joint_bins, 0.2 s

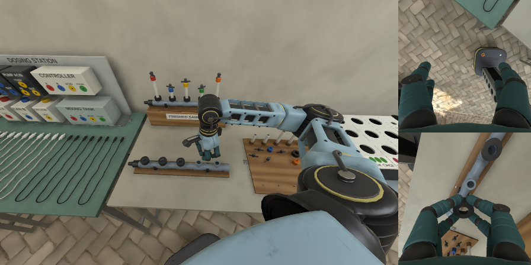R joints 63 63 -66 128 -99 97 -117, 376 -217 932, -1 0 -100, 100 -3 -1, 5, tips 20 -10 129, 19 10 129, -19 14 131, -19 -17 131. L joints 119 95 -95 127 -77 110 -56, 328 376 1068, 0 0 -100, 0 -100 0, 112, tips 19 66 131, 19 -66 131, -19 -66 131, -19 66 131. Torso joints 689. Base. Head -29 47. Camera 123 -38 1389, 59 -34 -73, -49 -87 0

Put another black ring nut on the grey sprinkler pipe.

129 118 125 121 124 129 123 0 128 128 128 128 128 128 128 128 128 128 128 128 128 128 128 128 128 128 128 255 128 128 128 128 128 128 128 128 128 128 128 128 128 128 128 128 128 128
